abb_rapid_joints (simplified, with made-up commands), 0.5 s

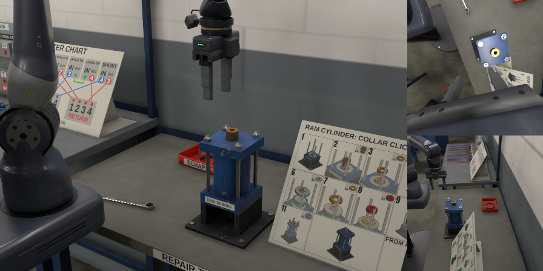R joints 48 15 83 0 81 42, 327 -293 372, 0 0 -100, 100 0 0, 60. Torso joints 561. Base. Camera -528 -850 665, 77 53 -36, 57 -82 -2
MoveAbsJ [47.6,15.4,83.2,0.1,81.2,42.3], v10, fine, tool0;
g_MoveTo 59.6;
Set_torso [561.2];
Set_base [0.0,0.0,0.0];

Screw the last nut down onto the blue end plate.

Stop;
